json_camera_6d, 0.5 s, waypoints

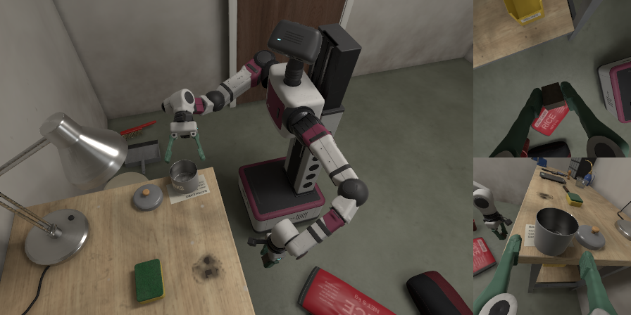R -170 3 971, 8 96 -25, -100 6 -6, 100. L 109 365 1069, -19 64 74, -21 -77 61, 31. Camera 1690, 1 -63 -78
{"right": {"position": [-0.170, 0.003, 0.971], "rotation": [0.045, -0.257, -0.965, -0.996, 0.062, -0.063], "gripper": 0.100}, "left": {"position": [0.109, 0.365, 1.069], "rotation": [-0.959, 0.039, -0.280, -0.209, -0.765, 0.609], "gripper": 0.031}}

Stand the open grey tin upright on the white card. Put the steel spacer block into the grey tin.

{"right": {"position": [-0.172, -0.024, 0.986], "rotation": [0.042, -0.257, -0.966, -0.995, 0.074, -0.063], "gripper": 0.100}, "left": {"position": [0.110, 0.365, 1.069], "rotation": [-0.959, 0.039, -0.281, -0.210, -0.765, 0.609], "gripper": 0.000}}
